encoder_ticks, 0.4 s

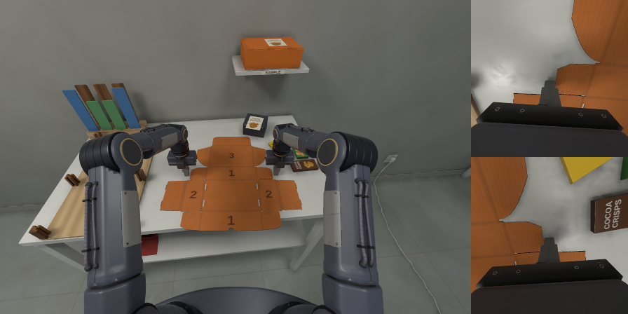R joints -5 60 -4 61 -19 61 11, 623 -182 18, 0 0 -100, 1 -100 0, 0. L joints 0 58 -3 62 -20 61 9, 618 219 19, -1 0 -100, 1 -100 0, 0. Torso joints 493. Base. Head 0 45. Camera 56 0 689, 70 0 -71, 0 -100 0
1995,2727,1998,2742,1836,2745,2175,0,2043,2705,2015,2756,1820,2746,2154,0,493,0,0,2048,2048,2561

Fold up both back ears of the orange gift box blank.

1989,2745,2000,2732,1834,2740,2175,0,2040,2708,2009,2773,1820,2721,2171,0,493,0,0,2048,2049,2561
